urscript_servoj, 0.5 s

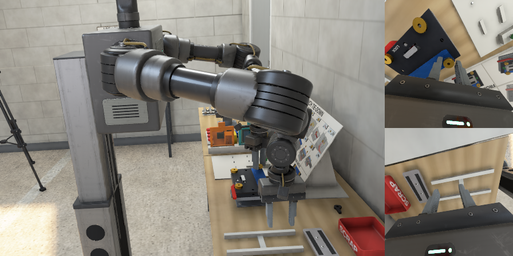R joints 85 40 -114 113 -66 -14 69, 440 -278 96, 1 0 -100, -100 -3 -1, 46. L joints 81 13 -107 100 -72 -12 128, 453 93 91, 0 0 -100, 75 66 0, 31. Torso joints 856. Base. Camera 232 -1069 637, -1 95 -32, 100 -1 -6
servoj([1.4876, 0.6992, -1.9838, 1.9636, -1.1540, -0.2370, 1.2009]) # right
rq_move(147) # right
servoj([1.4219, 0.2185, -1.8759, 1.7443, -1.2622, -0.2007, 2.2419]) # left
rq_move(183) # left
set_torso([0.856])
set_base([0.000, 0.000, 0.0000])

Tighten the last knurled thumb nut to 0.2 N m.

servoj([1.4200, 0.2190, -1.8730, 1.7417, -1.2648, -0.1971, 2.2543]) # left
rq_move(255) # left
set_base([0.000, 0.000, 0.0002])
